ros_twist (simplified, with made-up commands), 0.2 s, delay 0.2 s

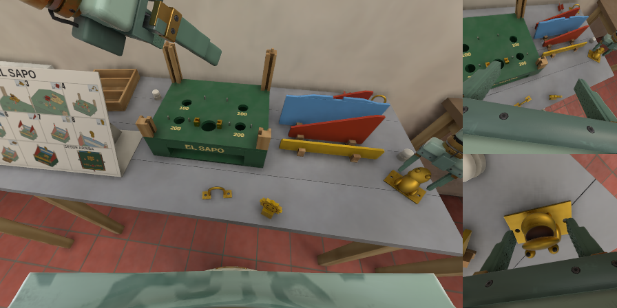R 404 -587 45, -13 16 -98, -78 -63 1, 75. L 393 71 446, 51 -53 -68, -63 -76 12, 110. Base. Head 0 54. Camera 117 0 571, 58 0 -81, 0 -100 0

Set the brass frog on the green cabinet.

right_twist: {linear: {x: 0.002, y: 0.000, z: -0.004}, angular: {x: 0.00, y: 0.00, z: 0.00}}
right_gripper: {position: 0.035}
left_twist: {linear: {x: 0.000, y: 0.000, z: 0.000}, angular: {x: 0.00, y: 0.00, z: 0.00}}
left_gripper: {position: 0.110}
cmd_vel: {linear: {x: 0.000, y: 0.000}, angular: {z: 0.00}}
head: {pan: 0.00, tilt: 0.00}
